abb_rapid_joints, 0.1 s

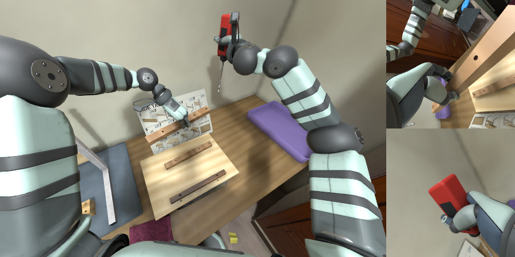R joints 98 23 122 82 43 49 3, 693 -22 567, 67 74 -10, 74 -67 4, 6, tips 16 28 100, 16 50 102, 3 43 101, -10 50 101. L joints 144 6 -1 88 -59 -49 -84, 495 95 323, 26 -16 -95, 54 84 1, 22, tips 5 -20 103, 20 -53 105, 6 -56 106, -8 -36 47. Torso joints 707. Base. Head 6 48. Camera 143 15 698, 66 6 -75, 10 -100 0
T_ROB_R: MoveAbsJ [98.0,22.8,121.6,82.5,43.0,49.5,3.0], vmax, fine, tool0;
T_ROB_R: g_MoveTo 6.2;
T_ROB_R: Set_thumb [15.6,27.8,100.2];
T_ROB_R: Set_index [16.5,50.4,102.3];
T_ROB_R: Set_middle [3.4,42.9,101.0];
T_ROB_R: Set_ring [-10.1,49.9,100.9];
T_ROB_L: MoveAbsJ [144.1,5.9,-1.2,88.5,-59.4,-49.5,-84.4], vmax, fine, tool0;
T_ROB_L: g_MoveTo 22.0;
T_ROB_L: Set_thumb [4.7,-20.2,103.2];
T_ROB_L: Set_index [19.9,-53.1,104.9];
T_ROB_L: Set_middle [5.9,-56.5,105.6];
T_ROB_L: Set_ring [-8.4,-35.8,46.9];
Set_torso [706.6];
Set_base [0.0,0.0,0.0];
Set_head [5.5,47.8];

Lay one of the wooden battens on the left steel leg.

T_ROB_R: MoveAbsJ [102.3,19.1,121.7,73.3,42.7,44.2,-0.1], vmax, fine, tool0;
T_ROB_R: g_MoveTo 0.0;
T_ROB_R: Set_thumb [21.0,61.8,81.2];
T_ROB_R: Set_index [17.0,27.3,92.1];
T_ROB_R: Set_middle [3.7,39.7,99.7];
T_ROB_R: Set_ring [-9.7,45.4,99.5];
T_ROB_L: MoveAbsJ [147.7,6.3,3.9,84.9,-56.9,-50.7,-73.7], vmax, fine, tool0;
T_ROB_L: g_MoveTo 7.0;
T_ROB_L: Set_thumb [17.7,-66.0,76.6];
T_ROB_L: Set_index [16.1,-29.1,92.3];
T_ROB_L: Set_middle [4.2,-30.1,90.2];
T_ROB_L: Set_ring [-8.3,-35.8,46.9];
Set_base [-0.2,0.1,0.0];
